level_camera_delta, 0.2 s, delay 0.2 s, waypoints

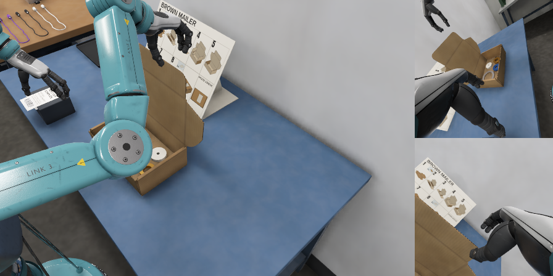R -87 425 679, 12 99 11, 72 -17 67, 53, tips 15 13 125, 21 81 125, 4 81 125. L -489 608 746, 1 100 0, -99 1 12, 96, tips 16 12 123, 21 -104 125, 4 -106 125. Base. Camera 1597, 0 73 68, 100 0 0

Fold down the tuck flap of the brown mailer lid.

R503503508500498500501t500500500i500500500 L500500500500499500500t500500500i500499499m500501500 B500501500
